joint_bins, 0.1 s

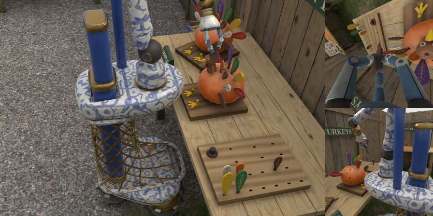R joints 27 -18 33 130 -29 67 -29, 325 -88 381, 6 -59 -80, 71 59 -38, 1, tips 0 -11 145, 5 5 144, -5 5 144. Torso joints 516. Base. Camera -174 -1303 1230, 16 72 -68, 98 -21 0

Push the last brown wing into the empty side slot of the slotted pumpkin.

124 131 134 126 127 136 124 24 128 128 128 128 128 128 128 128 128 128 128 128 128
